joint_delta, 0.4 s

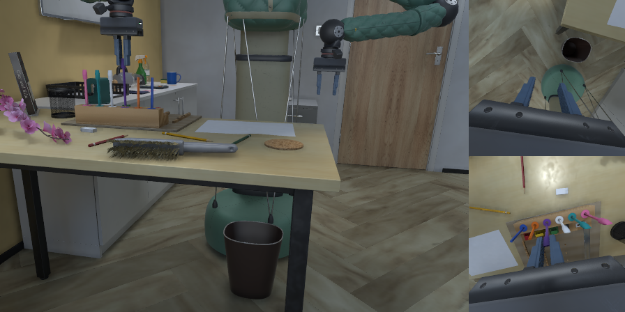R joints 54 53 -70 102 66 -82 46, 748 -324 937, 4 0 -100, 1 -100 0, 12. L joints 8 64 -53 135 41 -82 63, 383 291 842, 0 0 -100, 0 -100 0, 46. Torso joints 858. Base. Camera 1739 190 958, -95 -17 -27, -18 98 2

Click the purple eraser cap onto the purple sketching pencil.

R484490495480485519494511 B500500500
